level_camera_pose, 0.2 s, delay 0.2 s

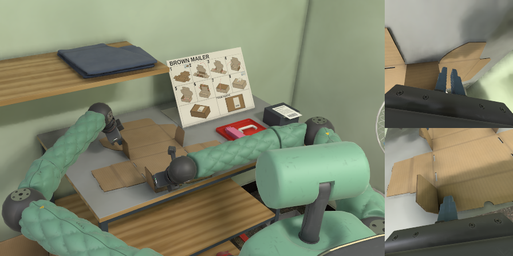R -63 952 1319, -35 71 62, 87 0 49, 0. L -242 923 1556, 23 81 54, -45 -41 80, 11. Base. Camera 972, 2 48 88, 100 -5 0
R484738580465571562587500549000 L440731639523581554455459580011 B500500500

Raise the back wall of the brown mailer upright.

R484740580465571562587500549000 L442726634520577560458451576013
